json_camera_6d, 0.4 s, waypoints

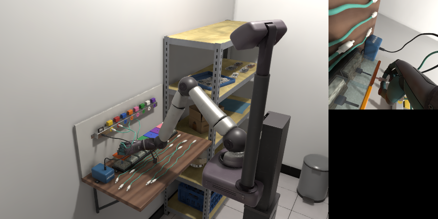R -248 223 1651, -79 1 61, -59 25 -77, 0, tips 17 35 106, 19 55 108, 7 45 62, -10 43 56, -22 42 51. Base. Camera 1854, 0 -91 -41
{"arm": {"position": [-0.248, 0.223, 1.651], "rotation": [0.162, 0.969, 0.189, -0.591, 0.248, -0.768], "gripper": 0.000, "thumb": [0.017, 0.035, 0.106], "index": [0.019, 0.055, 0.108], "middle": [0.007, 0.045, 0.062], "ring": [-0.010, 0.043, 0.056], "little": [-0.022, 0.042, 0.051]}, "base": [0.000, 0.000, 0.000]}

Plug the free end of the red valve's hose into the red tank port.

{"arm": {"position": [-0.249, 0.225, 1.653], "rotation": [0.129, 0.975, 0.182, -0.587, 0.223, -0.778], "gripper": 0.000, "thumb": [0.020, 0.051, 0.097], "index": [0.022, 0.040, 0.098], "middle": [0.007, 0.044, 0.063], "ring": [-0.010, 0.043, 0.056], "little": [-0.021, 0.041, 0.052]}, "base": [0.000, 0.000, 0.000]}
